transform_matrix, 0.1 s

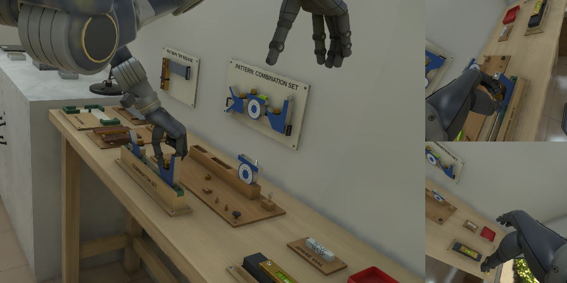R 411 -321 442, 0 0 -100, 100 0 0, 96, tips 15 -12 123, 21 106 124, 4 106 125, -13 107 122, -28 104 102. L 411 63 100, 0 0 -100, -75 66 0, 10, tips 16 -34 124, 24 -60 125, 6 -59 125, -10 -42 57, -22 -42 51. Base. Camera -96 -798 534, 56 75 -34, 82 -56 12
right matrix: 0.000 1.000 -0.002 0.411 1.000 0.000 -0.001 -0.321 -0.001 -0.002 -1.000 0.442; gripper: 0.096; thumb: 0.015 -0.012 0.123; index: 0.021 0.106 0.124; middle: 0.004 0.106 0.125; ring: -0.013 0.107 0.122; little: -0.028 0.104 0.102
left matrix: -0.658 -0.753 -0.001 0.411 -0.753 0.658 -0.002 0.063 0.003 -0.001 -1.000 0.100; gripper: 0.010; thumb: 0.016 -0.034 0.124; index: 0.024 -0.060 0.125; middle: 0.006 -0.059 0.125; ring: -0.010 -0.042 0.057; little: -0.022 -0.042 0.051
base: 0.000 0.000 0.000

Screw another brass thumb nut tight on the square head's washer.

right matrix: 0.000 1.000 -0.003 0.411 1.000 0.000 -0.002 -0.321 -0.002 -0.003 -1.000 0.442
left matrix: -0.631 -0.776 -0.002 0.411 -0.776 0.631 -0.003 0.063 0.003 0.000 -1.000 0.100; gripper: 0.008; thumb: 0.016 -0.034 0.123; index: 0.025 -0.060 0.125; middle: 0.006 -0.059 0.124; ring: -0.010 -0.042 0.056; little: -0.021 -0.042 0.052
